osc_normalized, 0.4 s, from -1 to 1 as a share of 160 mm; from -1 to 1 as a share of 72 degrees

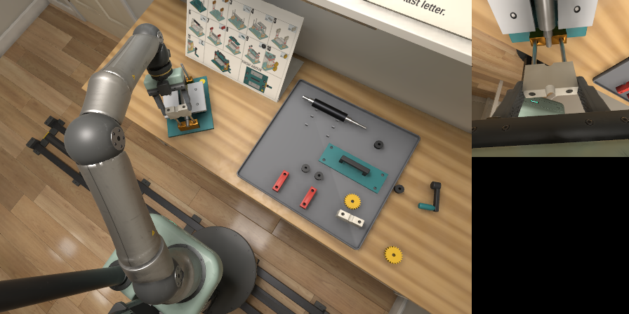R 449 270 159, -35 -31 -88, 67 -74 0, 71. Base. Camera 267 -207 958, 17 27 -95, 54 -83 -14

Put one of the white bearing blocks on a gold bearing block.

[-0.001, -0.001, -0.039, 0.000, 0.000, 0.000, -0.07, 0.000, 0.000, 0.000]
